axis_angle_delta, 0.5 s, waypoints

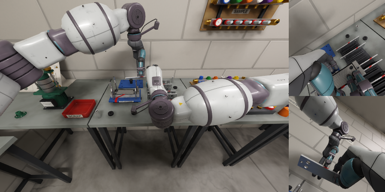R 739 -48 1003, 92 -1 -39, 39 -1 92, 0, tips 21 46 153, 30 65 154, 5 67 155. L 771 3 1001, -51 -3 -86, -86 2 51, 75, tips 22 -11 153, 30 -106 154, 6 -107 155. Base. Head -1 37. Camera 268 -3 1229, 79 -2 -61, -2 -100 0

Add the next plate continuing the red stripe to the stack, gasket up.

right position: 0.0 0.1 0.0; thumb: 0.1 1.2 -0.4; index: -0.1 -0.8 -0.3; middle: 0.0 -0.5 -0.2
left position: -0.6 0.1 -0.8; rotation: -0.82 -0.46 0.35 2.5; gripper: 5.7; thumb: 0.0 -0.7 0.0; index: -0.1 0.9 0.0; middle: -0.1 1.0 0.0
base: 0.0 0.0 0.0
head: -0.1 0.0
